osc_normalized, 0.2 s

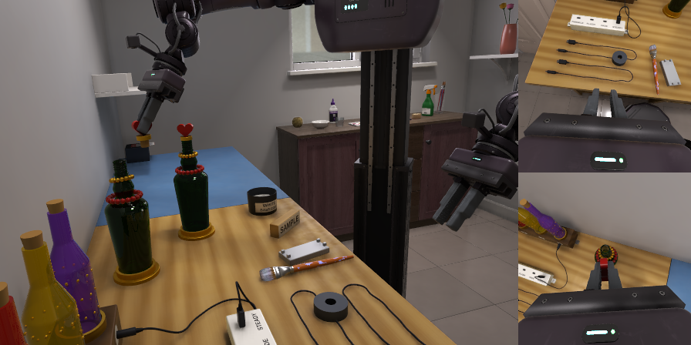R 514 -377 321, 50 -23 -83, -41 -91 1, 11. L 428 201 164, 46 -44 -77, -70 -72 0, 20. Base. Camera 1090 211 429, -84 -46 -27, -47 88 -6

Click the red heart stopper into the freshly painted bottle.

[0.031, -0.041, 0.009, 0.001, -0.023, -0.030, 1.00, 0.002, -0.001, -0.001, 0.000, 0.000, 0.000, 0.64, 0.000, 0.000, 0.000]
